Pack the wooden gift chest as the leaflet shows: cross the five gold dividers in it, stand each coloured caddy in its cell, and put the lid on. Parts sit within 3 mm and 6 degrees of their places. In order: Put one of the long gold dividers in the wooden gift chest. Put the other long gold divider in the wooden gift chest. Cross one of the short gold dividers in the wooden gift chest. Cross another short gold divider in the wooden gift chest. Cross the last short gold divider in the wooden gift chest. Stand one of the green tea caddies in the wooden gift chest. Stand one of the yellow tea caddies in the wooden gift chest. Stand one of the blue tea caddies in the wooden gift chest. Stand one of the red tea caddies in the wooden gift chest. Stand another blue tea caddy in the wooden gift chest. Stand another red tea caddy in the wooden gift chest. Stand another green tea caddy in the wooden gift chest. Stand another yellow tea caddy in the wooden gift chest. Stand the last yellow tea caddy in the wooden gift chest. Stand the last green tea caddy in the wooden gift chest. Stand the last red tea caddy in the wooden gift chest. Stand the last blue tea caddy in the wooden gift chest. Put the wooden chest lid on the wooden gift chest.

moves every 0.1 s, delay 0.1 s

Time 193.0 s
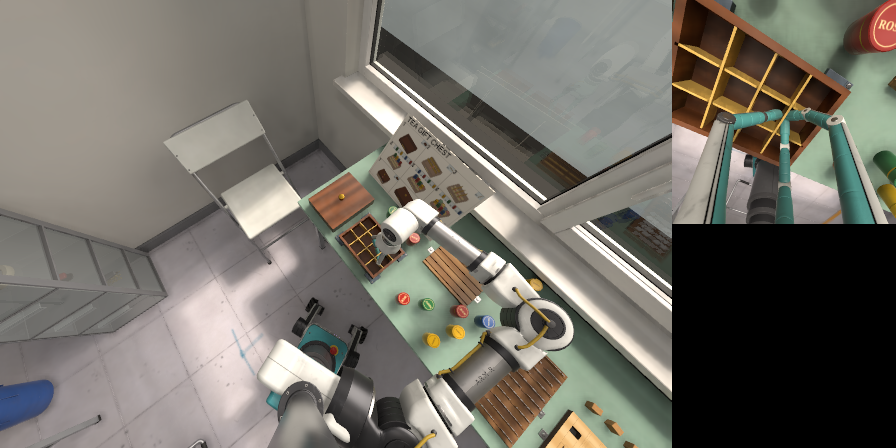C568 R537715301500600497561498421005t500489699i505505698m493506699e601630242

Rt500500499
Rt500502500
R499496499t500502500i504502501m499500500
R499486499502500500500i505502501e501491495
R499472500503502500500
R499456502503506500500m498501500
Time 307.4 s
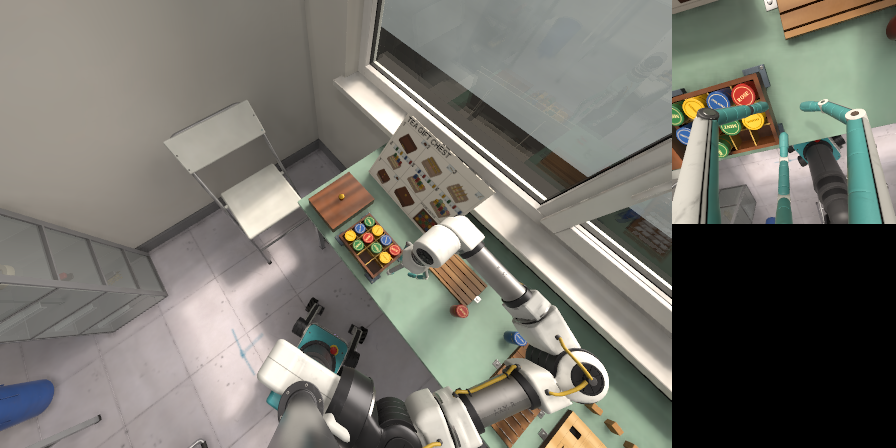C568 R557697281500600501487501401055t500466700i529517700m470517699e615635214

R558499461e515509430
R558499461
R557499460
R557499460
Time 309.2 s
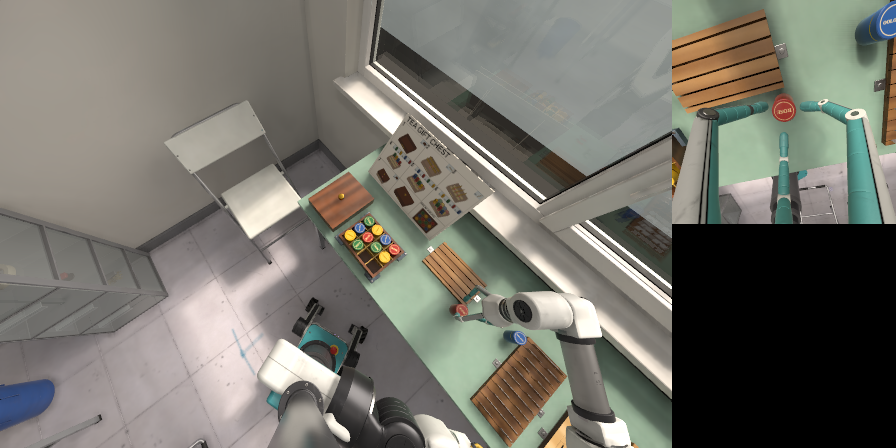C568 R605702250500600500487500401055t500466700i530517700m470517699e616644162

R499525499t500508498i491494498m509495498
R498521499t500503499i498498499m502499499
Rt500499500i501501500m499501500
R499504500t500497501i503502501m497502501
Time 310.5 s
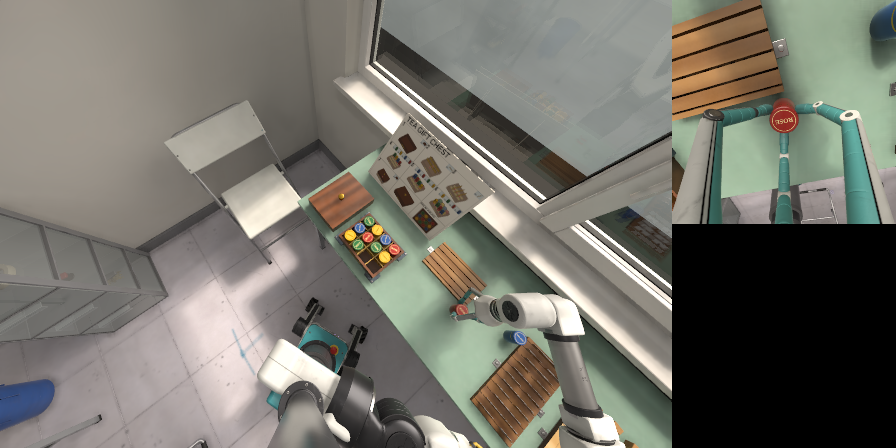C568 R605711249500600500486500401038t500476698i522513699m477514699e616645161

R497465501t500517495i476485491m525485491e501491504
R495451502i476486491m524485491
R485449508
R469459517
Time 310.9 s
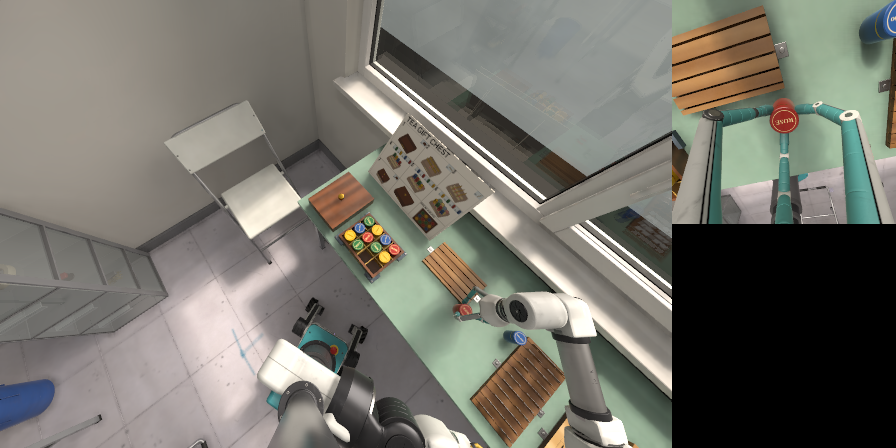C568 R604700250500600500486500401038t500476698i522513699m477514699e616642164

R455474527
R445486532
R442494535e505489553
R440498535
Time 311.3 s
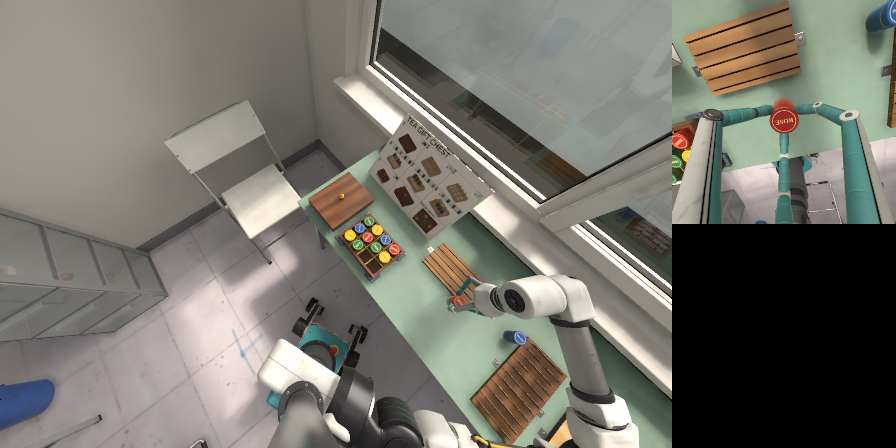C568 R590691259500600500486500401038t500476698i521513699m477514699e619638180

R441499535
R441499534
R440498534
R440498534e488491562
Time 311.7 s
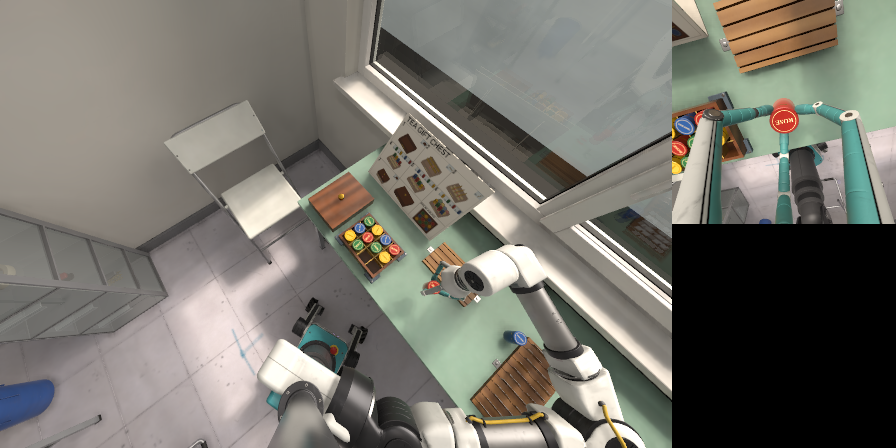C568 R571691270501600500486500401038t500476698i521513699m477514699e618635201

R440499535e484490562
R441499535e480490561
R441499535e476493561
R441499534e473492558
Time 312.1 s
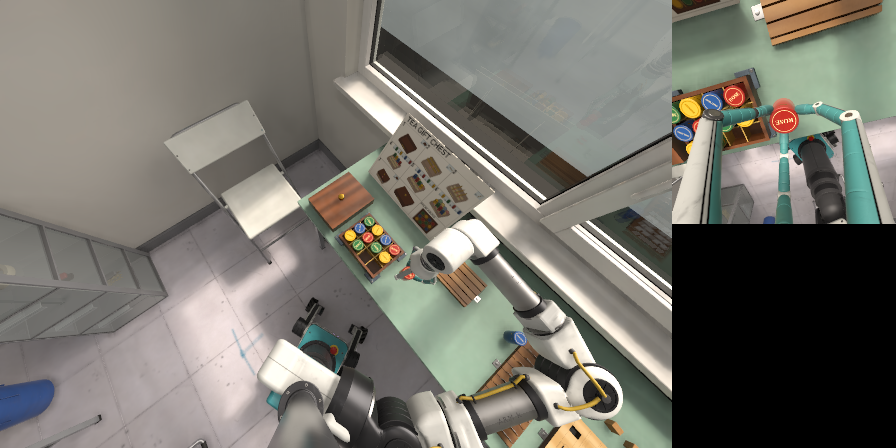C568 R551691282501600500487500401038t500476698i521513699m477514699e611631224

R441501534
R443504533
R449506529
R460507523t500516495i476487491m525486491
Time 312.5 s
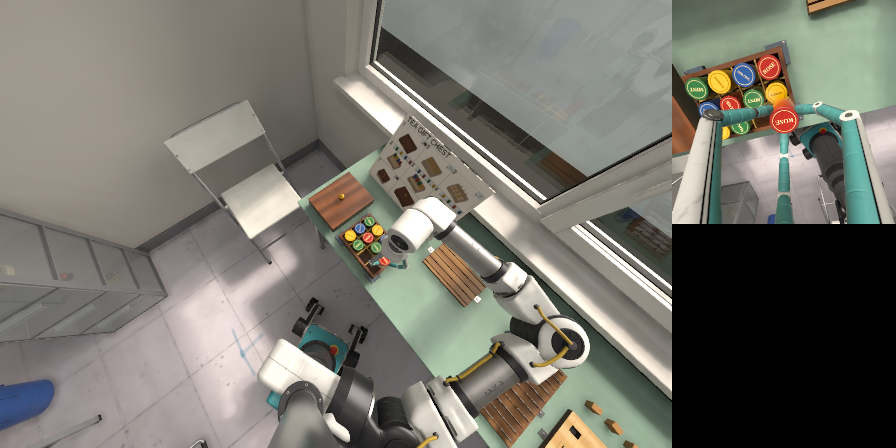C568 R532692294501600499487499401038t500476698i521513699m477514699e600628243

R473505515
R486503507
hold
R498499500t500517495i475486490m526485490
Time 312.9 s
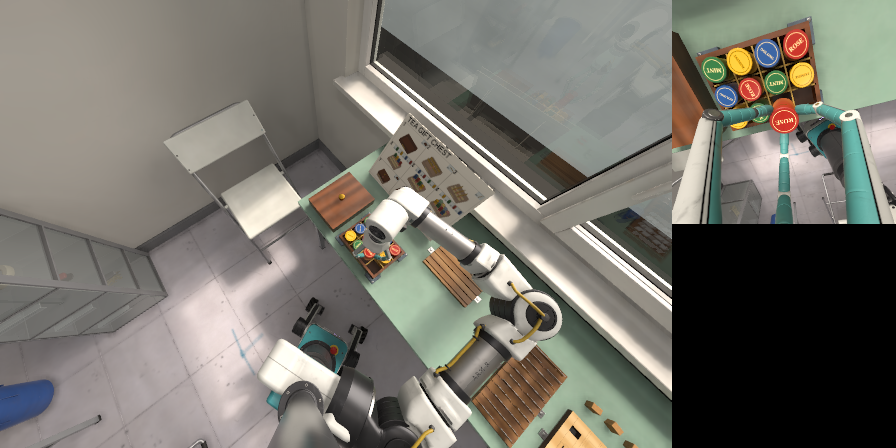C568 R524694299500600500486500401038t500476698i521513699m477514699e596629248

hold
hold
R499508500
R499519500
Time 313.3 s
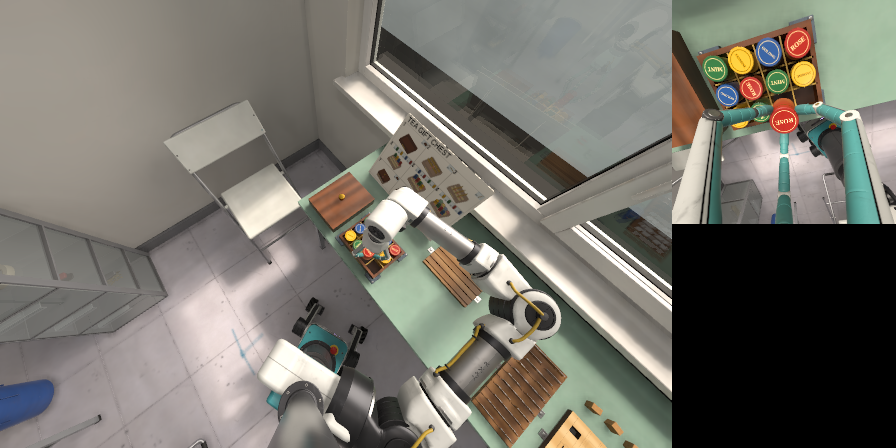C568 R524694299500600500486500401037t500476698i521513699m477514699e596629248

R500529500
R500532500
R499531499
R498527499t500513497i480489494m521488493
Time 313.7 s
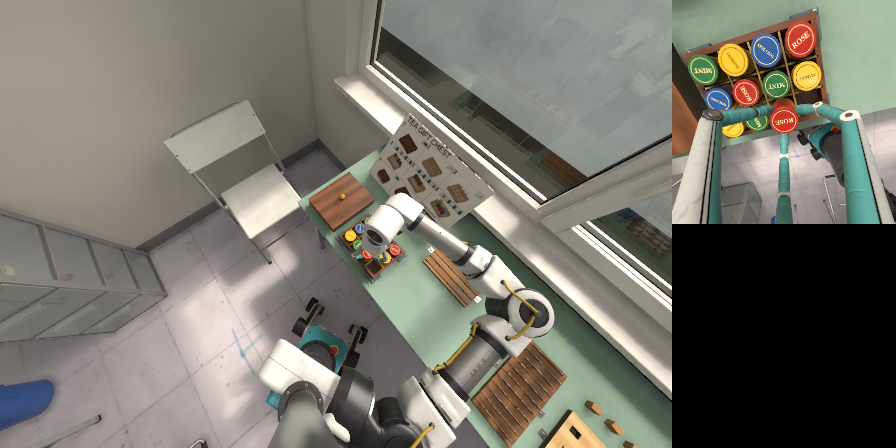C568 R524705299500600500486500401037t500476698i521513699m477514699e597635249

R498518499t500504499i493496498m507496498
Rt500499500i501500500m499500500
Rt500499500i501501500m499501500
Rt500499500i501501500m499501500
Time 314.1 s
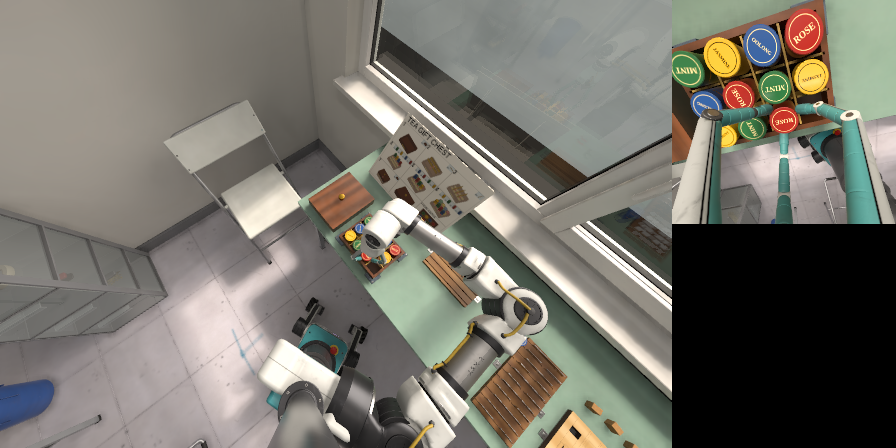C568 R524710299500600500487500401042t500474698i523514699m476514699e597637249

Rt500498500i501501500m498501500
Rt500495500i505503500m496502500
R499499500t500494500i505503500m496502500
Ri504502500
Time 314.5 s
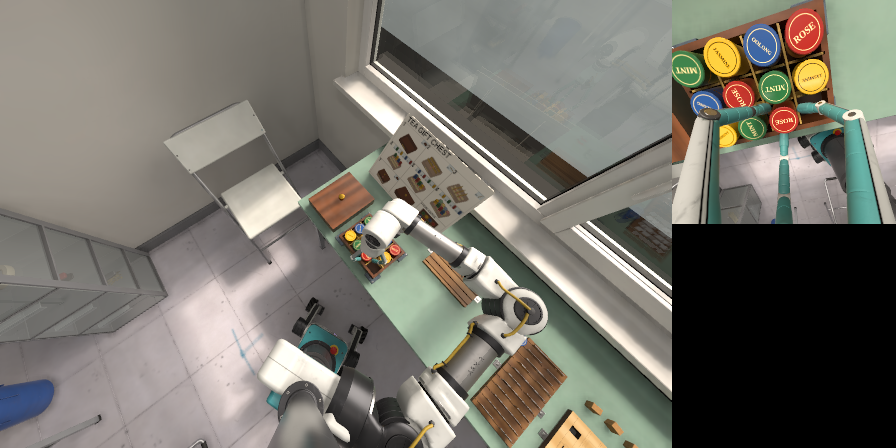C568 R524710299500600500487500401051t500468699i528517699m472517699e597637249

Rt500498501
R499497500t500499501
R499486499
R501474498
R512466492
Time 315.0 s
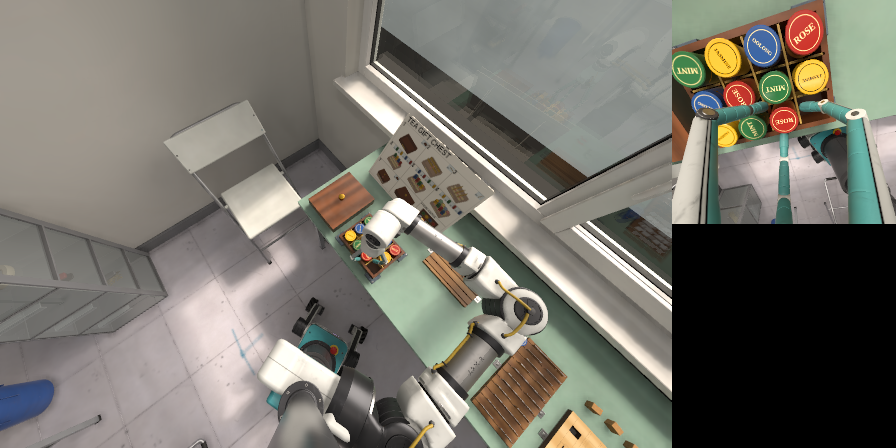C568 R524707299500600500486500401055t500466699i529517699m471517699e597636248

R527466484e520484471
R543475475
R554486468
R559495465
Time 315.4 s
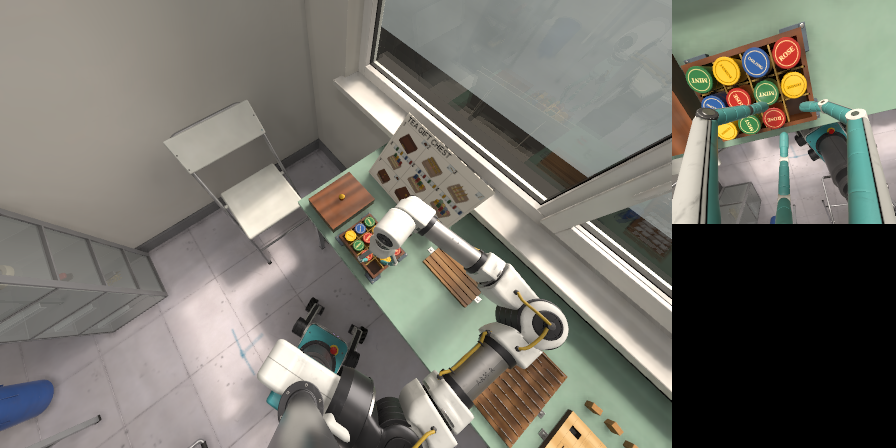C568 R534697293500600501486501401055t500466699i529517699m471517699e606632236

R561498464
R560499464
R560499464e524508431
R560499464e519507430
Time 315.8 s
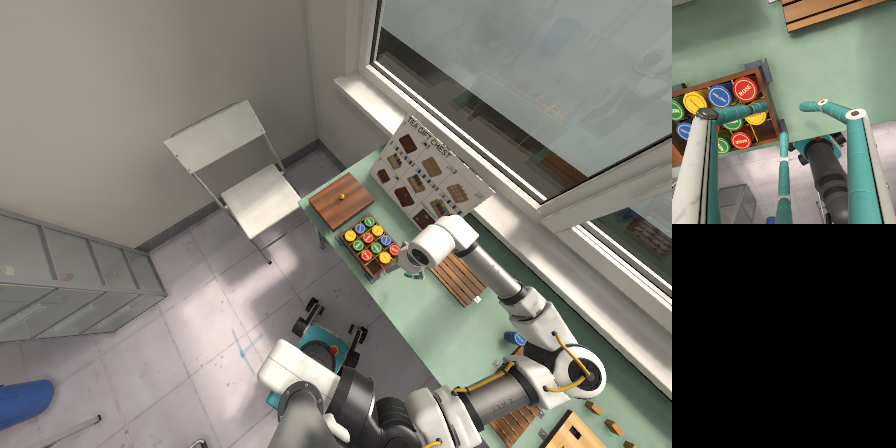C568 R554697281500600501486501401055t500466699i529517699m471517699e615635214

R560499464e514508431
R561498464e510510431
R561499464e505510435
R561499465e502511436
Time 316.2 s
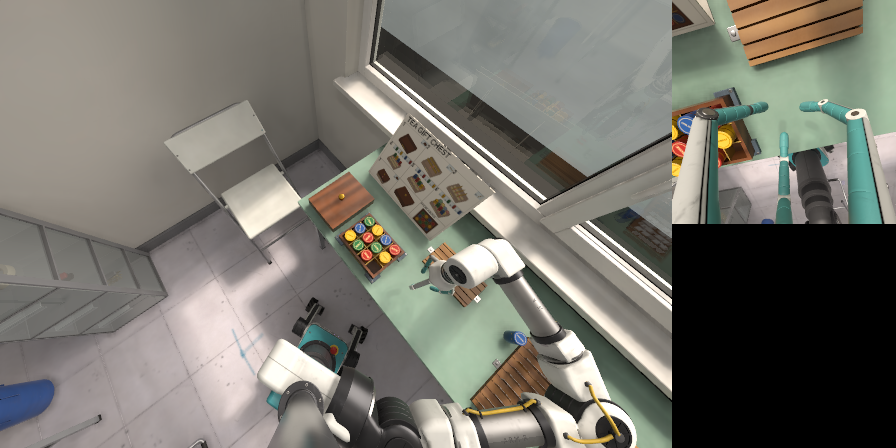C568 R575697270500600500487500401055t500466699i529517699m471517699e619638190

R560499465e498509441
R561499464
R561498464
R560498464
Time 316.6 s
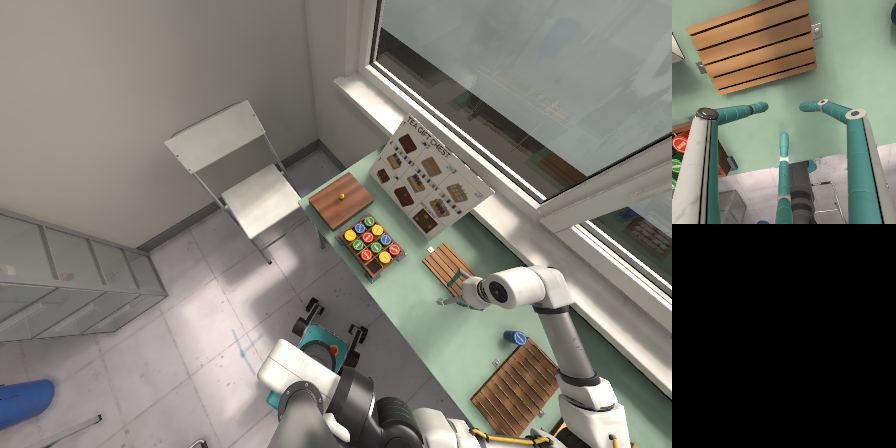C568 R596697258500600500487500401055t500466699i529517699m471517699e618641171

R560499464
R561499464
R561499464
R561499464
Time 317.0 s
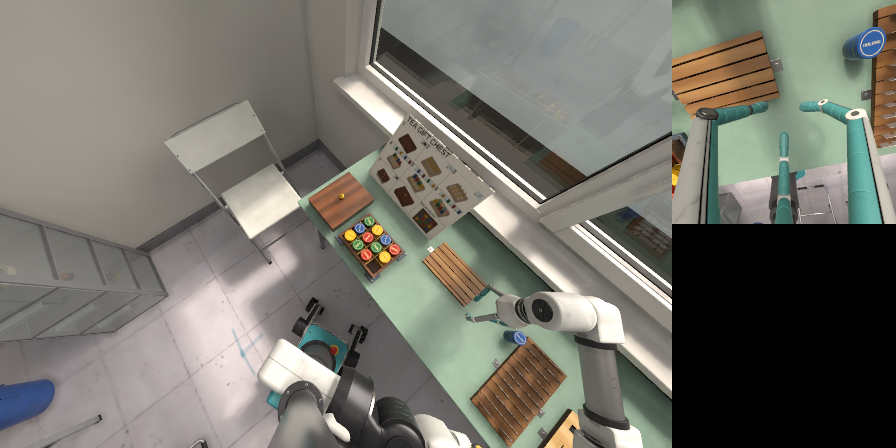C568 R617697246499600500487500401055t500466699i529517699m471517699e615643157

R560500464
R559503465
R556507467
R546509473
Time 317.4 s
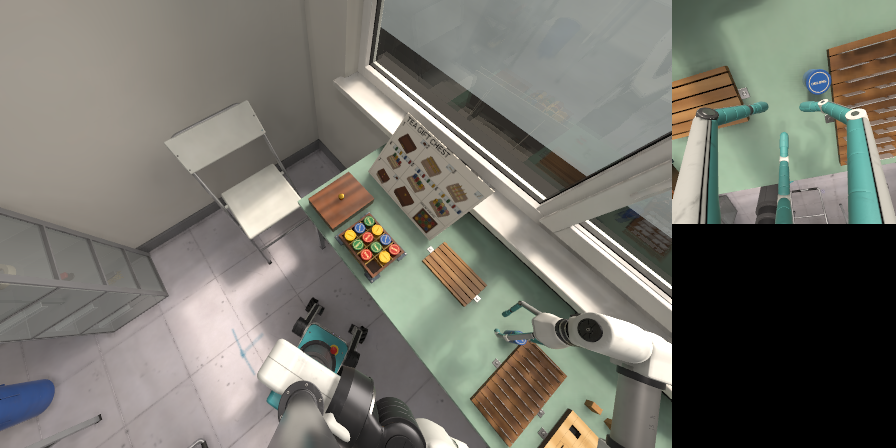C568 R638698234499600500487500401055t500466699i529517699m471517699e612645150

R534509479
R519506488
R508502494
hold
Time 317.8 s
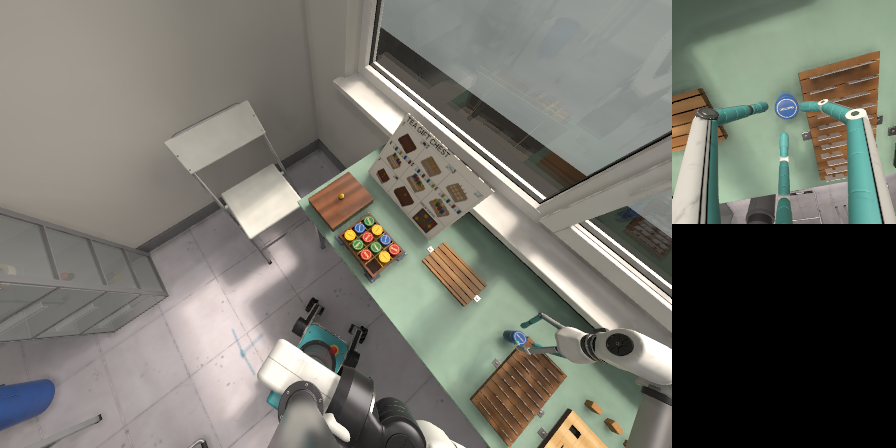C568 R649702228499600500486500401055t500466699i529517699m471517699e611645149

hold
hold
hold
R499508500
R499518500t500503500i498499500m502499500
